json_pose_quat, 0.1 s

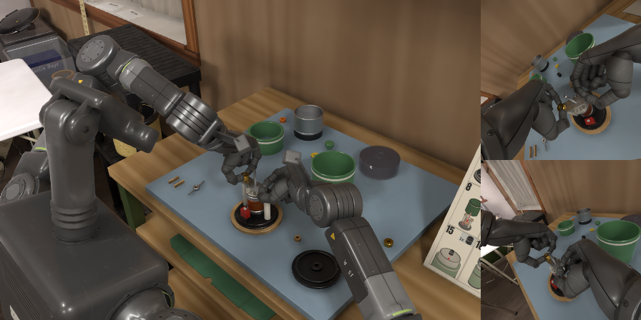R 433 -20 105, -37 73 -57, 89 46 1, 0, tips 20 40 105, 20 54 106, 7 44 71, -10 40 64, -21 40 58. L 437 36 107, 0 0 -100, -99 -11 0, 4, tips 20 -34 106, 18 -61 108, 6 -45 63, -10 -43 56, -22 -42 51. Base. Camera -84 -587 745, 52 62 -59, 74 -67 -6
{"right": {"position": [0.433, -0.020, 0.105], "rotation": [0.394, -0.457, -0.758, -0.247], "gripper": 0.000, "thumb": [0.020, 0.040, 0.105], "index": [0.020, 0.054, 0.106], "middle": [0.007, 0.044, 0.071], "ring": [-0.010, 0.040, 0.064], "little": [-0.021, 0.040, 0.058]}, "left": {"position": [0.437, 0.036, 0.107], "rotation": [0.001, 0.746, -0.666, 0.000], "gripper": 0.004, "thumb": [0.020, -0.034, 0.106], "index": [0.018, -0.061, 0.108], "middle": [0.006, -0.045, 0.063], "ring": [-0.010, -0.043, 0.056], "little": [-0.022, -0.042, 0.051]}, "base": [0.000, 0.000, 0.000]}

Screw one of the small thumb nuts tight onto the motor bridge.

{"right": {"position": [0.432, -0.020, 0.097], "rotation": [0.397, -0.459, -0.757, -0.242], "thumb": [0.018, 0.040, 0.106], "index": [0.019, 0.055, 0.107], "middle": [0.007, 0.044, 0.072]}, "left": {"position": [0.438, 0.035, 0.106], "rotation": [0.001, 0.668, -0.744, -0.001], "gripper": 0.000, "thumb": [0.021, -0.060, 0.087], "index": [0.025, -0.034, 0.087], "middle": [0.006, -0.045, 0.062], "ring": [-0.010, -0.044, 0.056], "little": [-0.021, -0.042, 0.051]}, "base": [0.000, 0.000, -0.001]}
